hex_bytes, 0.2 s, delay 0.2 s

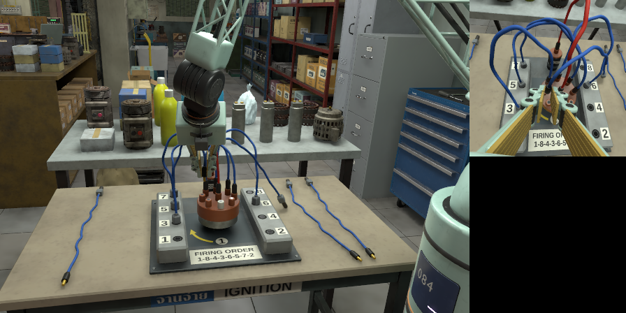R -75 426 1027, -1 83 56, 100 -2 5, 14. Base. Camera 655, 1 35 94, 100 -3 0

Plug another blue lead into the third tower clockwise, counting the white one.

7EA805871800800800FFF800800800
